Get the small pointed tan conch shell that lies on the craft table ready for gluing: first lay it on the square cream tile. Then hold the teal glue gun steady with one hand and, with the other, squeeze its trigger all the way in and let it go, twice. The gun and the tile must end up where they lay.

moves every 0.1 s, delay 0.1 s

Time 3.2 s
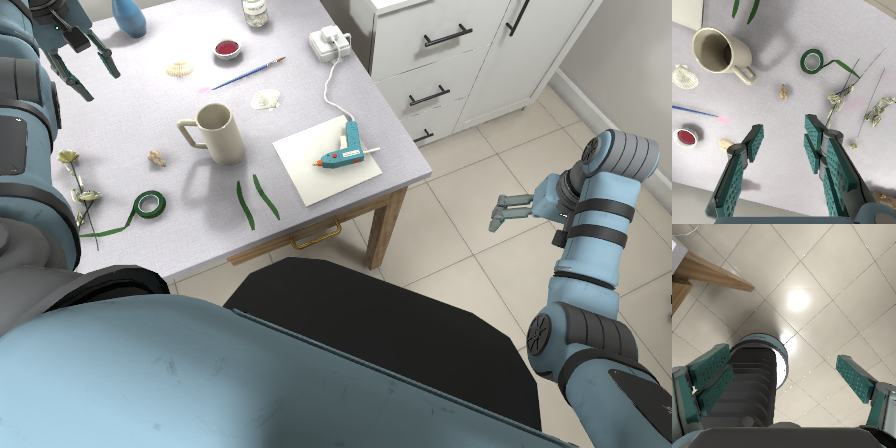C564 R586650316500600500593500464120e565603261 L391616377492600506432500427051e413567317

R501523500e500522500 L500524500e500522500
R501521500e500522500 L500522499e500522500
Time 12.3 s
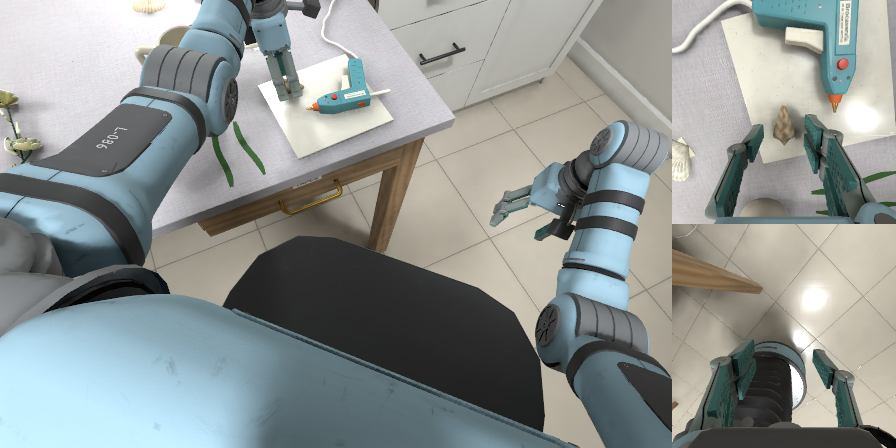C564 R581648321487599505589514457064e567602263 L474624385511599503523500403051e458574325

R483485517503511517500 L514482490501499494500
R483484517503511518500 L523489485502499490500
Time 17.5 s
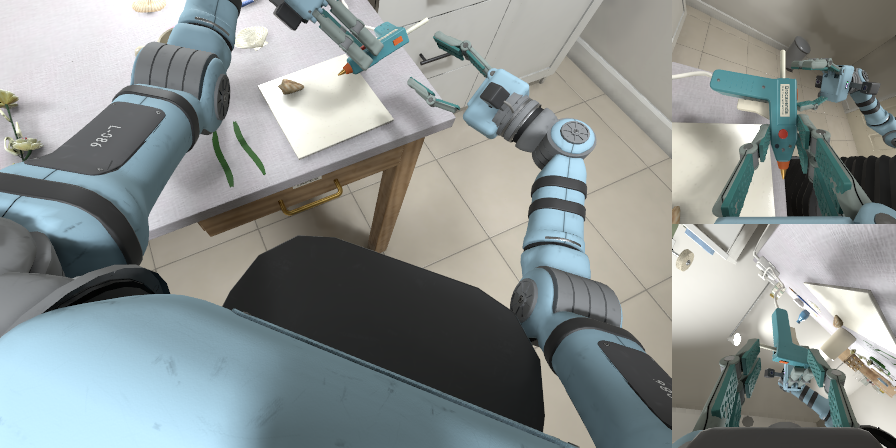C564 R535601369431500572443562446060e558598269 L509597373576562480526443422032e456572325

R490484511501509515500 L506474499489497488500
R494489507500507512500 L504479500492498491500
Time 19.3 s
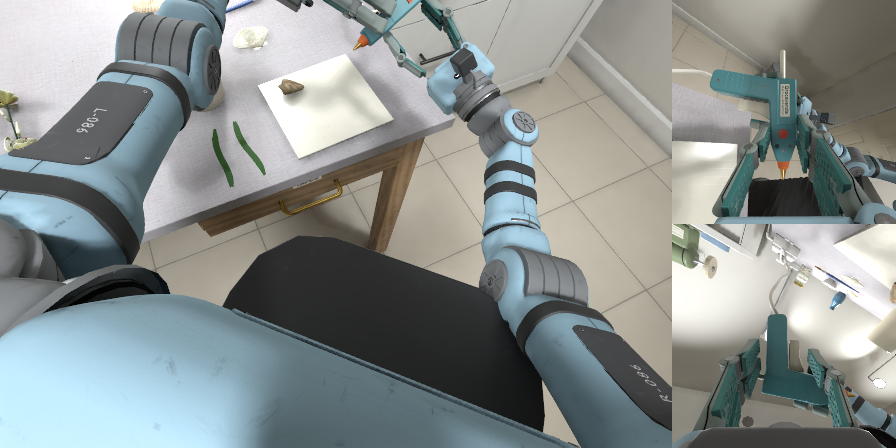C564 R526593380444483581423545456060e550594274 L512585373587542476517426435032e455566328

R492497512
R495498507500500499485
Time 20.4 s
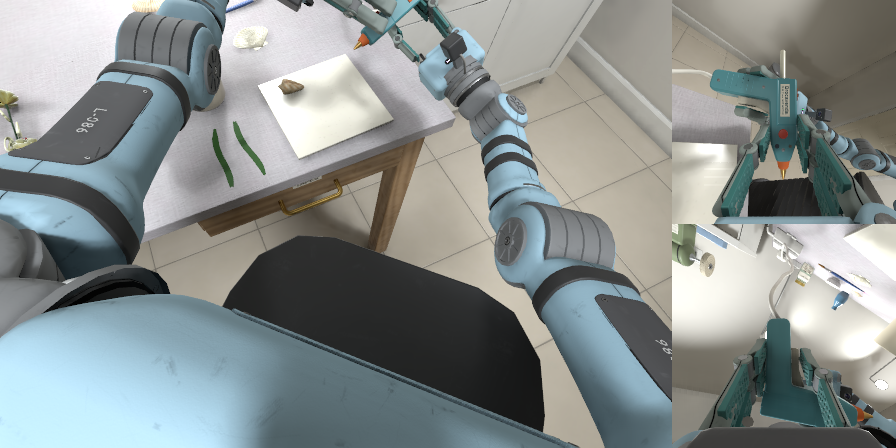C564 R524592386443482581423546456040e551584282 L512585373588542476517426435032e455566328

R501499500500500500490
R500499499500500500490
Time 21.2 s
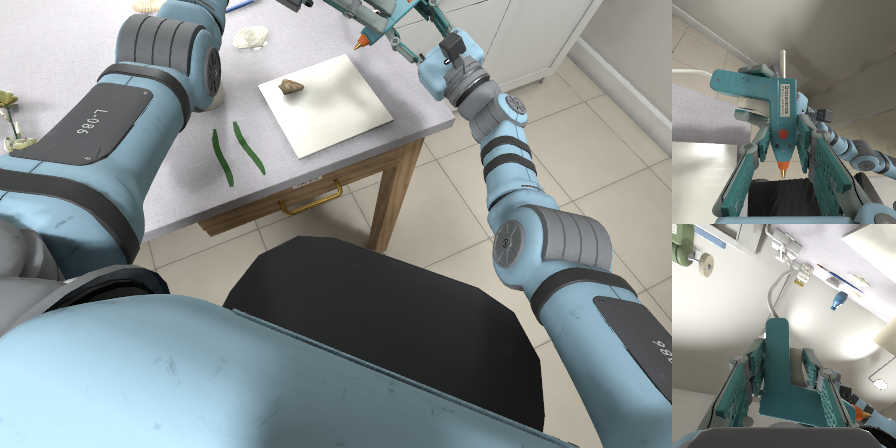C564 R524592385443483581423546455052e551584281 L512586373588541476517426435032e454567327

hold
hold
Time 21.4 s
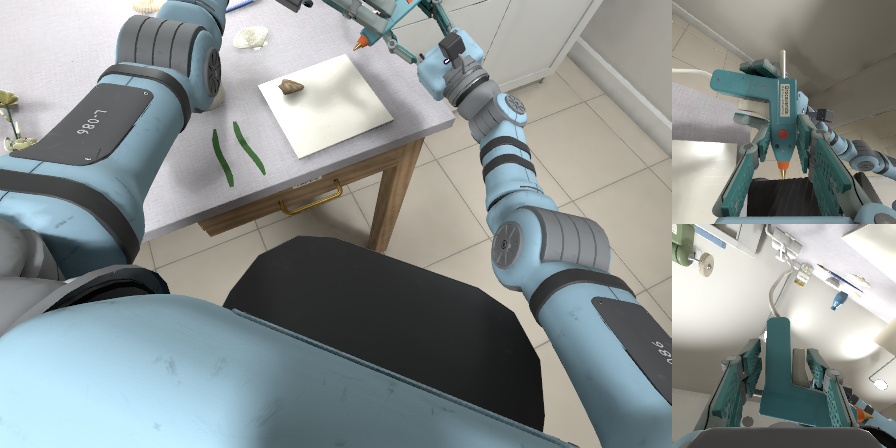C564 R524592385443483581423546455058e551585281 L512586373588542476518426435032e454567327

R500500499500500500488
hold
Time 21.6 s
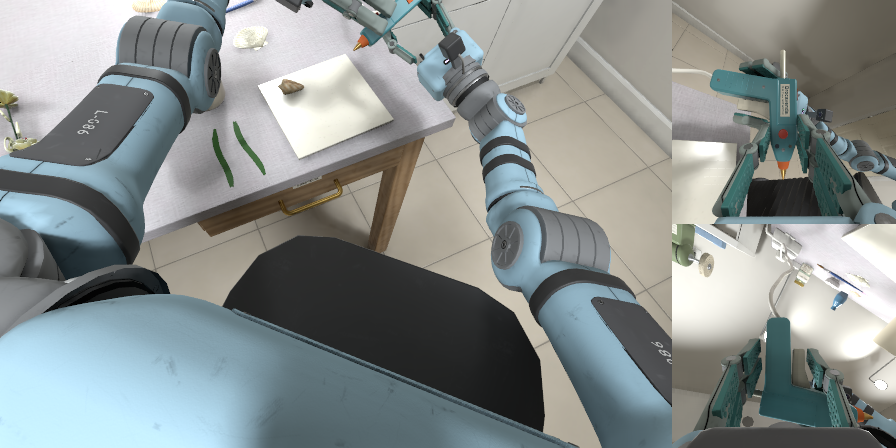C564 R524592385443483581423546455058e551585281 L512585373588542476518426435032e454567327

hold
R501499500
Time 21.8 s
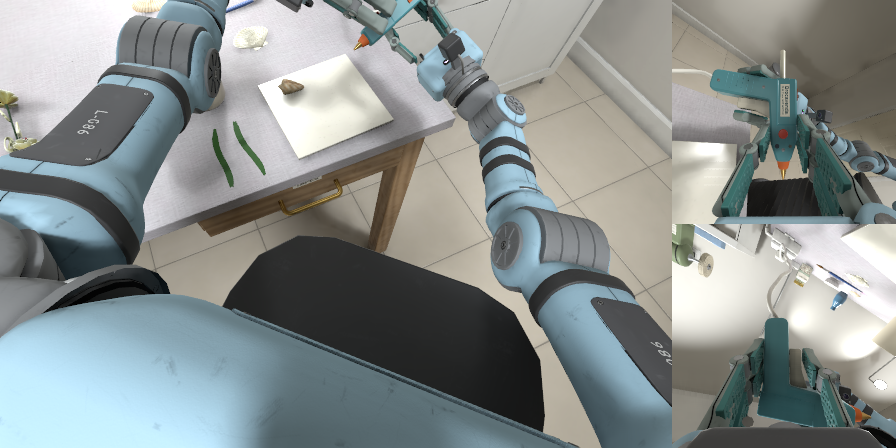C564 R523592385443483580423546455046e551585281 L512585373588542476517426435032e454567327

R502499500500501500490
R503498501500501500491
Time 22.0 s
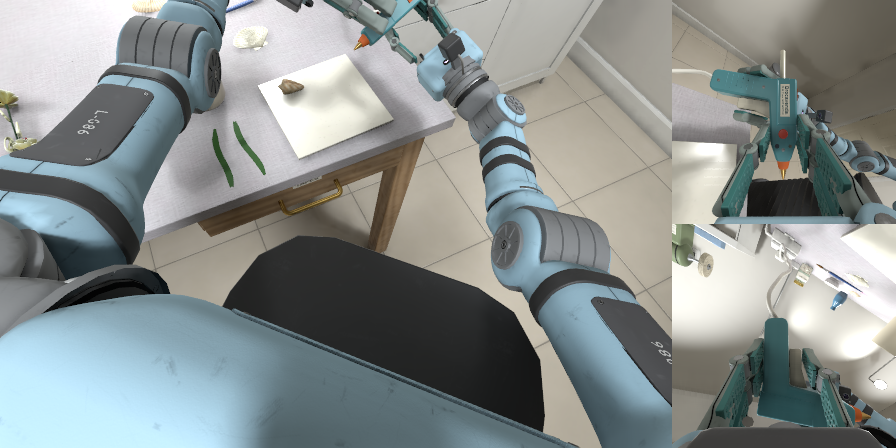C564 R523592385443483581423546455045e551585281 L512585373588542476518426435032e454567327

R502498501
hold
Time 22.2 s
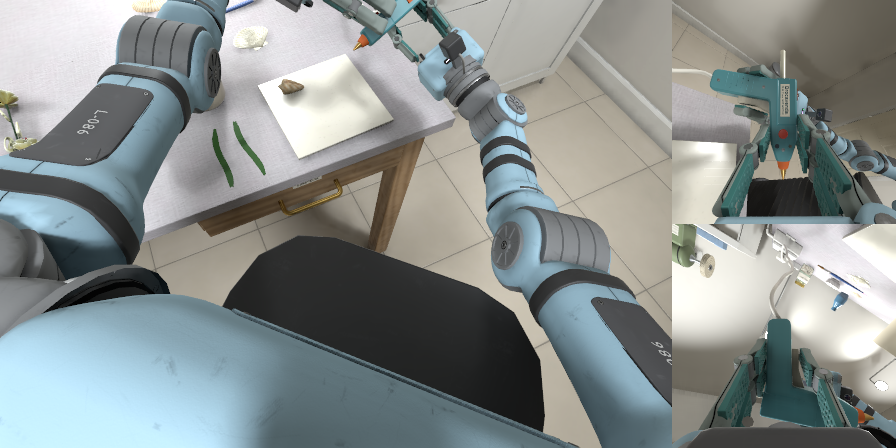C564 R524592386444483581423546456039e551585281 L512585373588542476517426435032e454567327

hold
hold
R501498500501500500490
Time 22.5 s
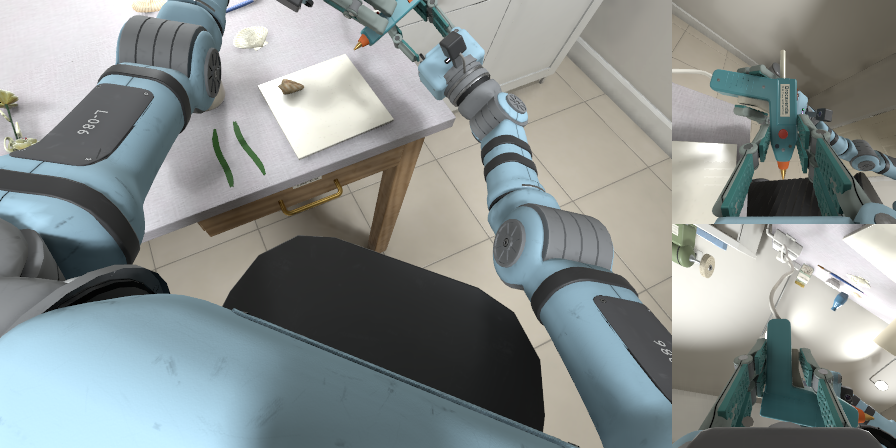C564 R524592386443483581423546456039e551584282 L512585373588542476518426435032e454567327

R501498500501500500490
R501499499500500501490
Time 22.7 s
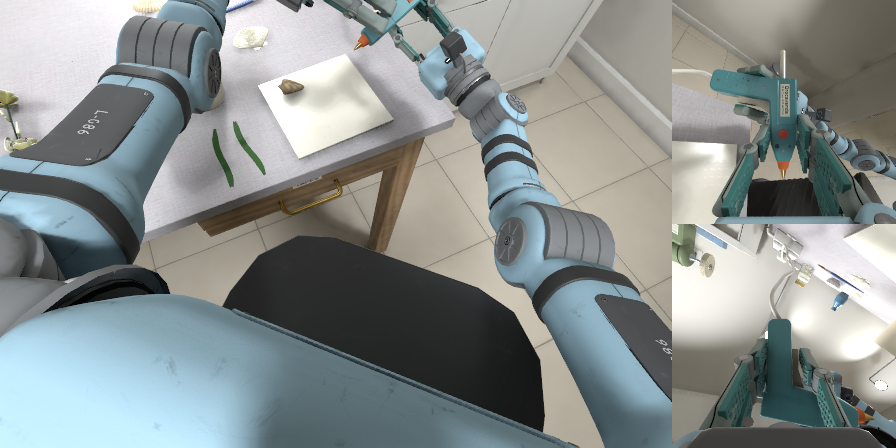C564 R524592386443483581423546456037e551584282 L512585373588542476517426435032e455567327

R501499499500500500490
hold
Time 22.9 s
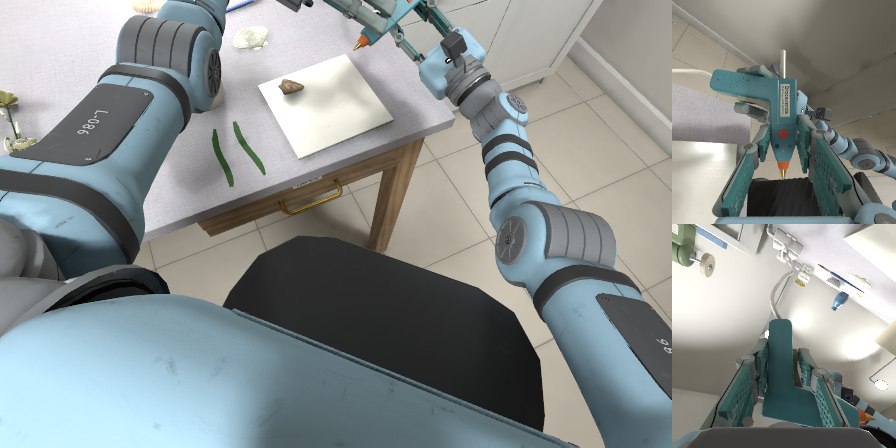C564 R524592386443483581423546456036e552583282 L512585373588542476518426435032e454567327

hold
R500499499
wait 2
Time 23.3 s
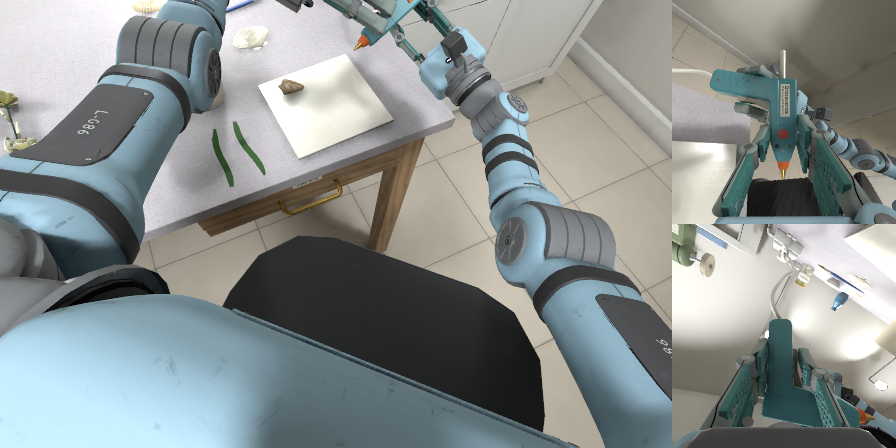C564 R524592386443483581423546456036e552584282 L512585373588541476517426435032e454567327

R499500499500500501511
R498501498500500501522
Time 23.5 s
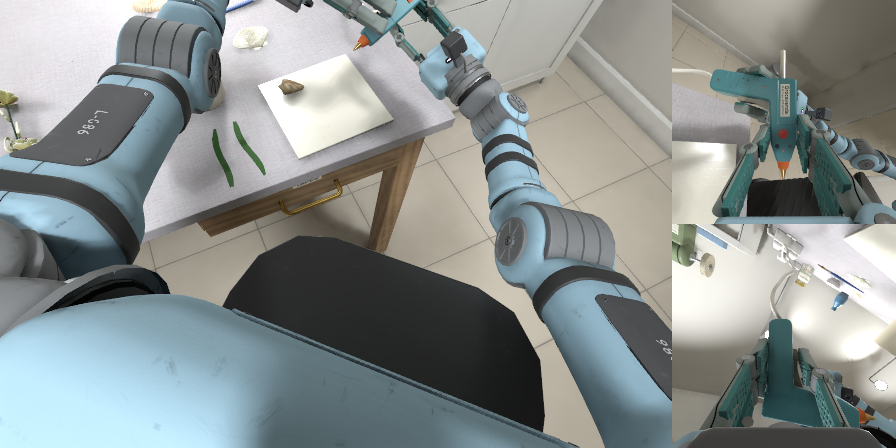C564 R524592386443483581423546456036e551584282 L512585373588541476517426435032e454567327

R498500498
hold
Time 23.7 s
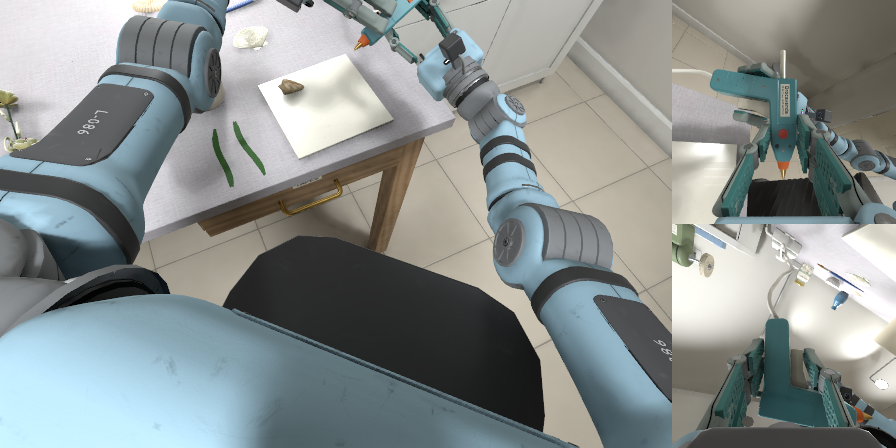C564 R524592385443483581423545456057e551584282 L512585373588542476517426435032e455567327

hold
R500500499500500500503
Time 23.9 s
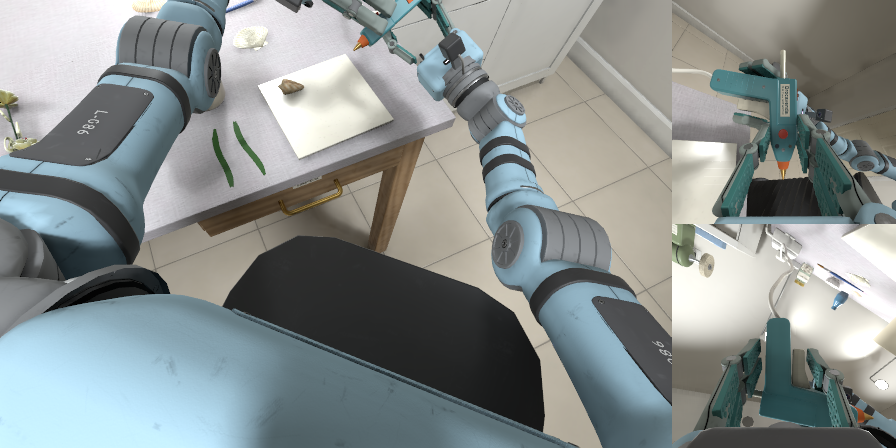C564 R524592385443483581423545456058e551585281 L512585373588542476518426435032e454567327

R502500497
R504501494 L501500499
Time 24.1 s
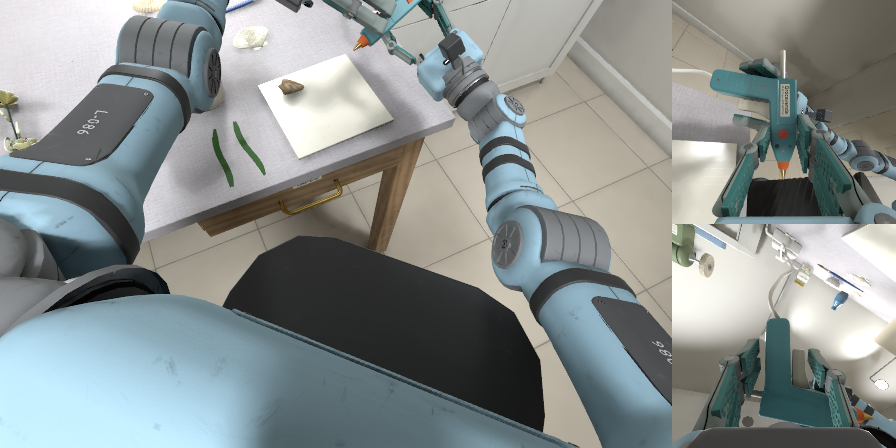C564 R524592385443483581423545455061e551585281 L512585373588542476518426435032e454567327

R507502489 L500503498502501501500
R510502484 L499508498504502503500
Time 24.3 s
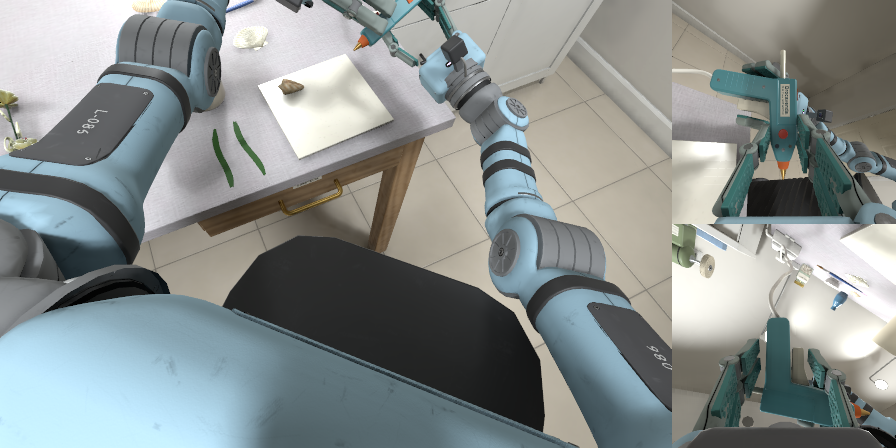C564 R525592384443483581423545455061e551587280 L512586373588542476518426435032e455567327

R515504477 L498514497506503506500
R518505472 L496519498508503508500
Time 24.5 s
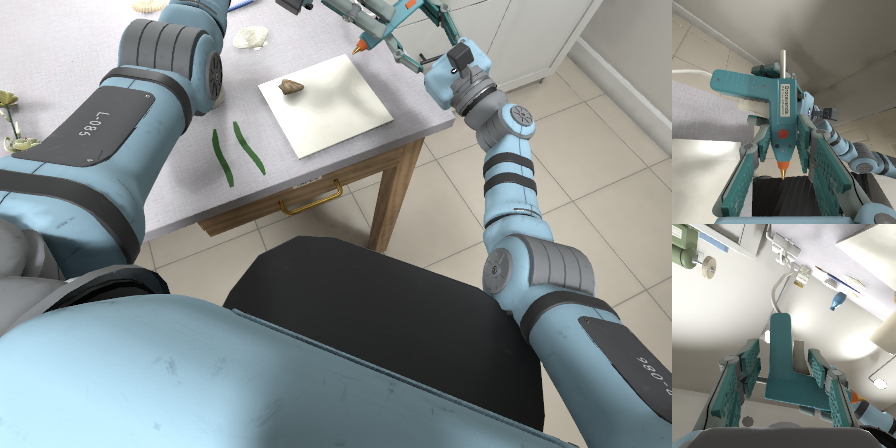C564 R527593380443484581423545455061e550592276 L511588373586545476518429432032e455568327

R518504471501499500500 L493523499510503511500
R516502473 L491526500511502513500
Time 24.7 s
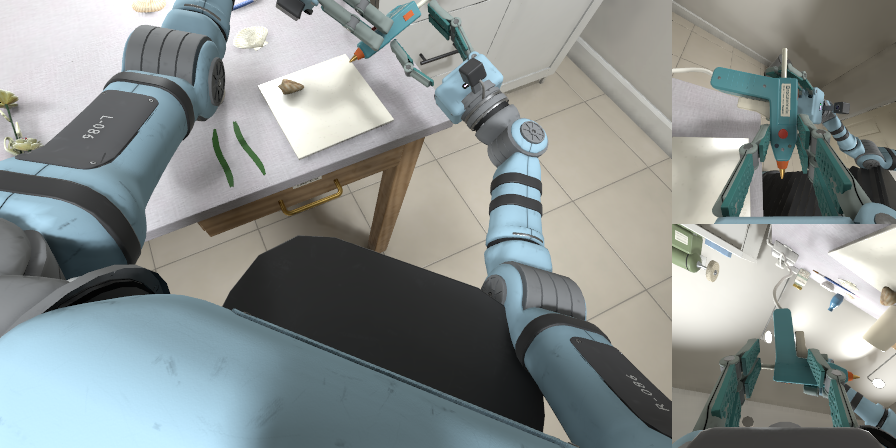C564 R531594375444484581423545455061e550598271 L510592373582552477521435427032e455569327

R512503480501499500500 L490523500513504513500
R507502487500499500500 L489522500513504513500
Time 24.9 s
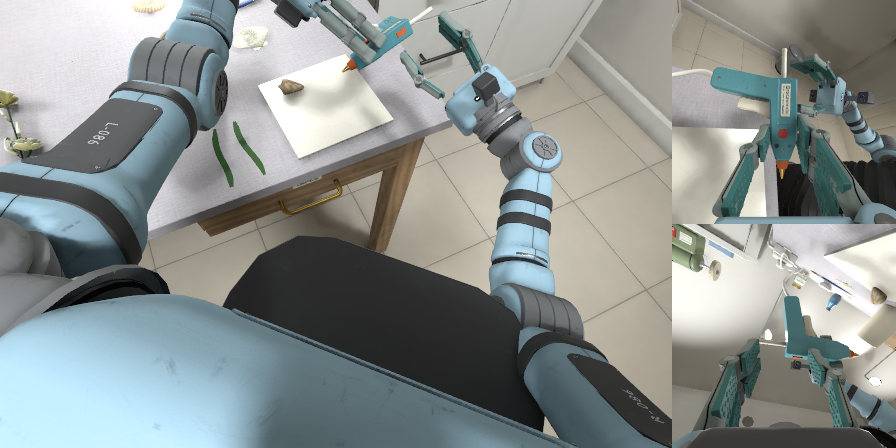C564 R534595369443484581423546455061e551602266 L508598373577561481525443422032e455572326

R503500493 L489520501512504513500
R501500497501499500500 L489519501513504512500
